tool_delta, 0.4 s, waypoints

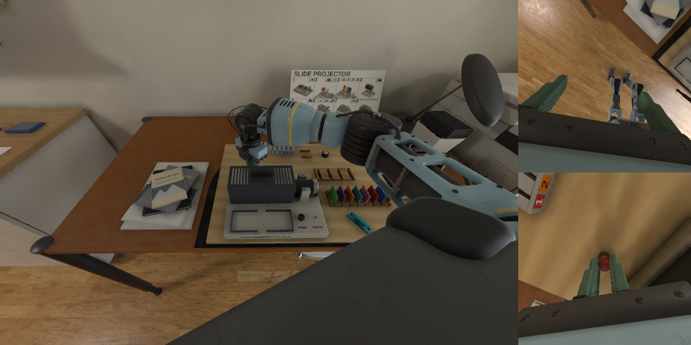R -27 476 466, 0 100 1, 72 0 -69, 16. L -396 120 60, 0 100 0, 91 0 41, 110. Base. Head -24 47. Camera 520, 0 73 68, 100 0 0

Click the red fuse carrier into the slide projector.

R499509421499500503484 B500500500
